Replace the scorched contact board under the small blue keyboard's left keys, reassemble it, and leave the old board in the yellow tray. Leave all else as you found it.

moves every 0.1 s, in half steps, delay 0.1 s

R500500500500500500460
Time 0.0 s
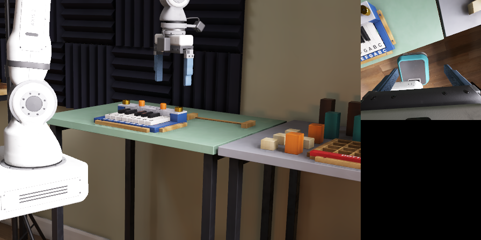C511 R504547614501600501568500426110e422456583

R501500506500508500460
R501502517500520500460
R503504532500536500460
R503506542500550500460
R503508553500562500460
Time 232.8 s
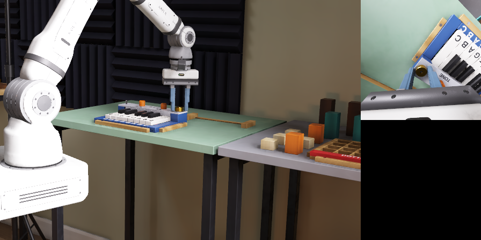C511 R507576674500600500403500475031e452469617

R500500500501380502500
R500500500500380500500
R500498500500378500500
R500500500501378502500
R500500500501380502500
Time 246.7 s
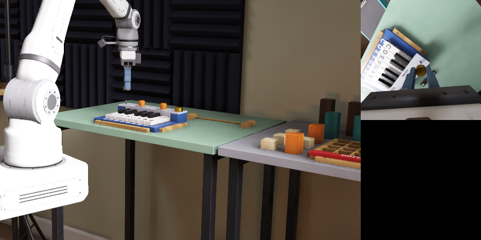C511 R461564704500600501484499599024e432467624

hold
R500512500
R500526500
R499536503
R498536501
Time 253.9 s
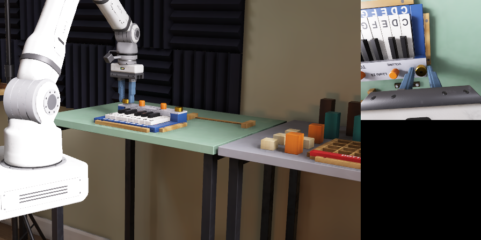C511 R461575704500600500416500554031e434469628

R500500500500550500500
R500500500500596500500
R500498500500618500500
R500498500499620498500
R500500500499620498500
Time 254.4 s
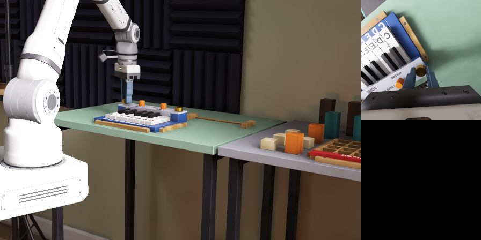C511 R461575704499600501460499592024e434469628

R500500500500620500500
R500500500500620500500
R501500502499622498500
R501500502499622498500
R501500502499620498500
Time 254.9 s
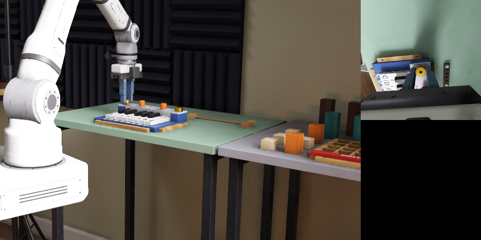C511 R461575704500600500565500576023e434469628

R501500502499620498500
R501500502501622497500
R502500504501622497500
R503500503501620497500
R503500503501620497500
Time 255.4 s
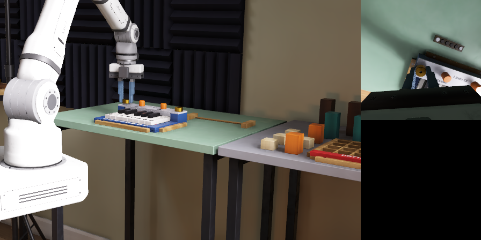C511 R461575704500600500599500486023e433469628

R503500503501622497500
R503500503501622497500
R505500502499620498500
R504500500499620498500
R504500500499622498500
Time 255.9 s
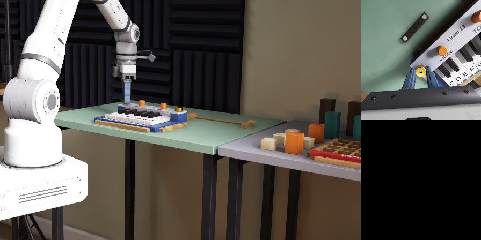C511 R460575704499600500520500402023e434470628

R504500500499622498500
R504500500498620496500
R504500500498620496500
R504500498499620498500
R504500498499622498500
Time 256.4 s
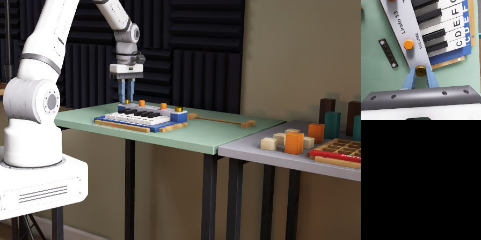C511 R461575704499600500420500440023e434470628

R504500498499614498510
R502498499499572498508
hold
hold
R500500500500492500500
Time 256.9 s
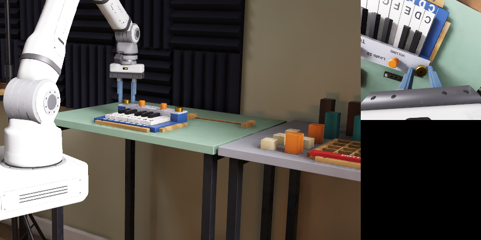C511 R461575704500600500401500512031e434469628

R500500500500450500500
R500500500500406500500
R500500500500384500500
R500500500501380502500
R500500500499378503500
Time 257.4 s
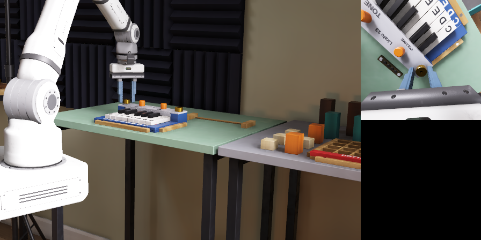C511 R461575704500600500410500456031e434470628

R499500498498378501500
R500500500500380500500
R500498500501380502500
R502500499501380502500
R500500500500378500500
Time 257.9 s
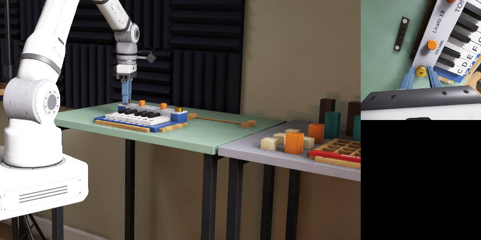C511 R461575704500600500501500400031e434470629

R500500500500378500500
R500500500500380500500
R500500500500380500500
R499498498498380501500
R499498498498380501500
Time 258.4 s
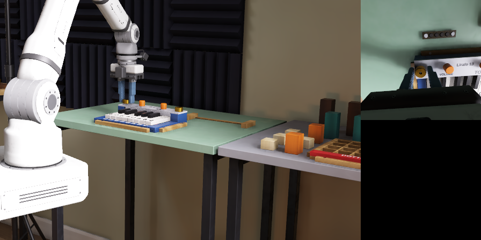C511 R461575704501600500590500457031e433469628

R500500500501378502500
R500500500501378502500
R500500500500380500500
R500500500500380500500
R500500500500380500500
